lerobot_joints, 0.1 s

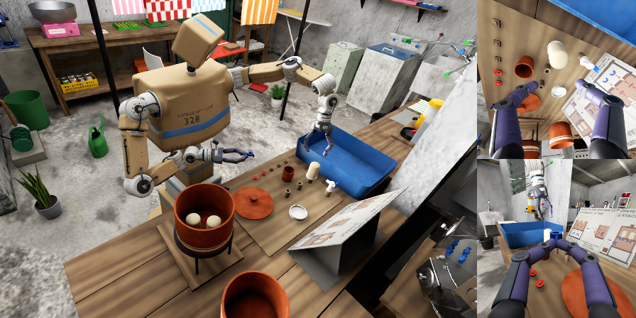R joints 34 26 -96 128 52 -23 101, 353 32 192, 70 71 9, 71 -70 1, 0, tips 0 -7 146, 0 7 146. L joints 117 26 -118 56 -73 32 -41, 550 303 204, 19 -19 -96, 95 30 12, 61, tips 0 40 146, 0 -38 146. Torso joints 460. Base. Camera 901 -636 907, -50 57 -65, 70 71 9
{"right_j1.pos": 33.6, "right_j2.pos": 25.7, "right_j3.pos": -96.3, "right_j4.pos": 127.8, "right_j5.pos": 51.8, "right_j6.pos": -22.8, "right_j7.pos": 100.8, "right_grip.pos": 0, "right_thumb_x.pos": 0.0, "right_thumb_y.pos": -7.1, "right_thumb_z.pos": 145.6, "right_index_x.pos": 0.0, "right_index_y.pos": 6.8, "right_index_z.pos": 145.7, "left_j1.pos": 117.4, "left_j2.pos": 25.9, "left_j3.pos": -118.2, "left_j4.pos": 55.6, "left_j5.pos": -73.0, "left_j6.pos": 32.5, "left_j7.pos": -40.6, "left_grip.pos": 49, "left_thumb_x.pos": 0.0, "left_thumb_y.pos": 39.7, "left_thumb_z.pos": 146.0, "left_index_x.pos": 0.0, "left_index_y.pos": -38.2, "left_index_z.pos": 146.4, "t1.pos": 459.5, "forward.pos": 0.0, "left.pos": 0.0, "turn_left.pos": 0.0}

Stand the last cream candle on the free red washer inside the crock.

{"right_j1.pos": 33.7, "right_j2.pos": 25.7, "right_j3.pos": -96.3, "right_j4.pos": 128.0, "right_j5.pos": 51.8, "right_j6.pos": -23.0, "right_j7.pos": 100.7, "right_grip.pos": 0, "right_thumb_x.pos": 0.0, "right_thumb_y.pos": 19.1, "right_thumb_z.pos": 129.6, "right_index_x.pos": 0.0, "right_index_y.pos": -31.2, "right_index_z.pos": 117.7, "left_j1.pos": 114.9, "left_j2.pos": 25.1, "left_j3.pos": -119.3, "left_j4.pos": 51.0, "left_j5.pos": -72.6, "left_j6.pos": 33.3, "left_j7.pos": -27.5, "left_grip.pos": 49, "left_thumb_x.pos": 0.0, "left_thumb_y.pos": 39.3, "left_thumb_z.pos": 146.0, "left_index_x.pos": 0.0, "left_index_y.pos": -38.8, "left_index_z.pos": 146.4, "t1.pos": 458.4, "forward.pos": 0.0, "left.pos": 0.0, "turn_left.pos": 0.0}
